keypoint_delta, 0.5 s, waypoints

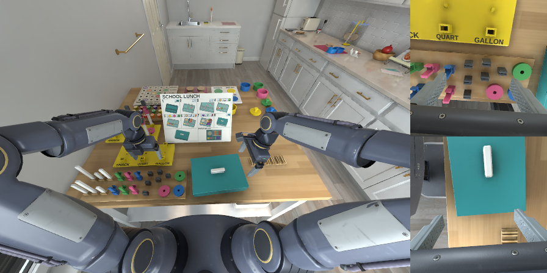R 174 510 306, -20 98 -2, -12 0 99, 110. L -261 530 342, 0 100 0, 100 0 2, 100. Base. Head -2 49. Camera 692, 0 75 66, 100 0 0

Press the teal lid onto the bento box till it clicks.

R502499500500501501500501501 L500500500 B500500500
